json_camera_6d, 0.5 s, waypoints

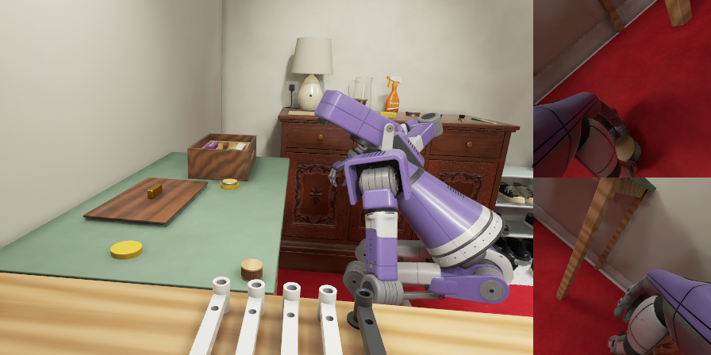R 347 31 1686, -4 97 26, -100 -2 -5, 26, tips 15 26 124, 24 67 125, 6 68 125, -10 40 66. L 165 741 1275, -4 96 27, 94 12 -30, 30, tips 15 -23 124, 24 -69 125, 6 -68 125, -10 -40 66. Base. Camera 1072, 4 -96 -27
{"right": {"position": [0.347, 0.031, 1.686], "rotation": [0.043, 0.261, -0.964, -0.998, -0.025, -0.051], "gripper": 0.026, "thumb": [0.015, 0.026, 0.124], "index": [0.024, 0.067, 0.125], "middle": [0.006, 0.068, 0.125], "ring": [-0.010, 0.040, 0.066]}, "left": {"position": [0.165, 0.741, 1.275], "rotation": [0.326, -0.244, 0.913, 0.944, 0.125, -0.304], "gripper": 0.030, "thumb": [0.015, -0.023, 0.124], "index": [0.024, -0.069, 0.125], "middle": [0.006, -0.068, 0.125], "ring": [-0.010, -0.040, 0.066]}, "base": [0.000, 0.000, 0.000]}

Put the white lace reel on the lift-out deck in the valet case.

{"right": {"position": [0.347, 0.031, 1.686], "rotation": [0.043, 0.265, -0.963, -0.998, -0.023, -0.050], "gripper": 0.026, "thumb": [0.015, 0.026, 0.125], "index": [0.024, 0.067, 0.126], "middle": [0.006, 0.068, 0.126], "ring": [-0.010, 0.040, 0.066]}, "left": {"position": [0.165, 0.735, 1.273], "rotation": [0.318, -0.245, 0.916, 0.947, 0.123, -0.296], "gripper": 0.013, "thumb": [0.016, -0.034, 0.122], "index": [0.024, -0.065, 0.124], "middle": [0.006, -0.063, 0.123], "ring": [-0.010, -0.040, 0.062]}, "base": [0.000, 0.000, 0.001]}
